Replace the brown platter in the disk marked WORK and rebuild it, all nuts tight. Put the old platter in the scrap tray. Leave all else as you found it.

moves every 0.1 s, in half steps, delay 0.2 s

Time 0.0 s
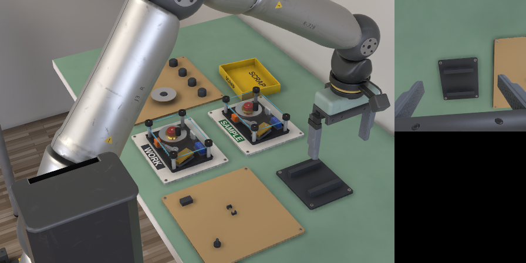C537 R565680472500600500411500454110e490582439

hold
R500502500
Re503494503
Re506484506
Re509478508
Re511478507
Re511478507
Re511478507
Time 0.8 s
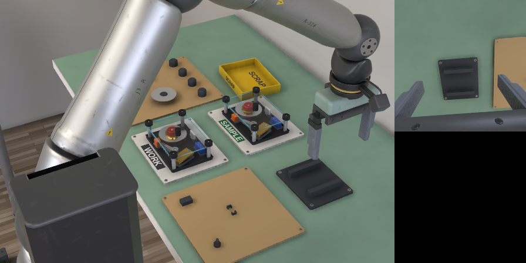C537 R565680472500600500411500454110e491578441

R500500500e508480506
Re506486504
hold
hold
hold
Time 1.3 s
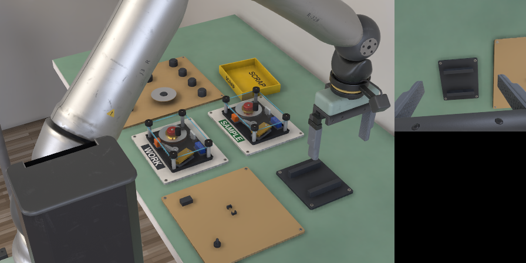C537 R565680472500600500411500454110e493574442

hold
B502500500
B510500500
B524500500
B539500500
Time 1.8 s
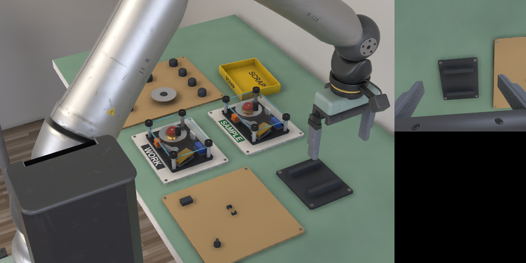C537 R564680473500600501411500454110e493574444

B550500500
B556499500
B557499500
B553500500
B545500500
